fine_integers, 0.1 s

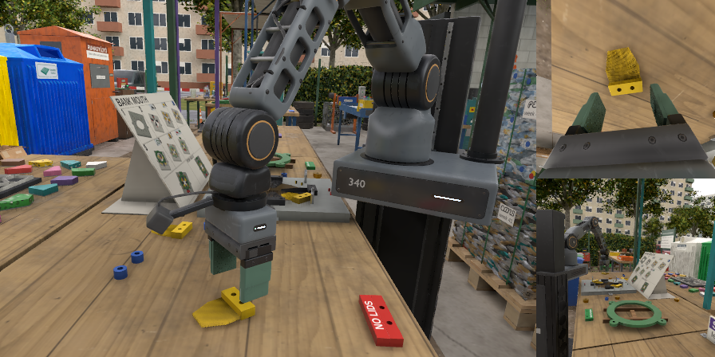R 537 -96 50, 1 0 -100, -40 -92 -1, 70. Base. Camera 884 152 302, -83 -49 -26, -52 85 3
53722,-9559,4971,-30717,6351,-179,6981,0,0,0

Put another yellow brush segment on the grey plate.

53713,-9553,4644,-30727,6374,-227,6981,2,0,-1
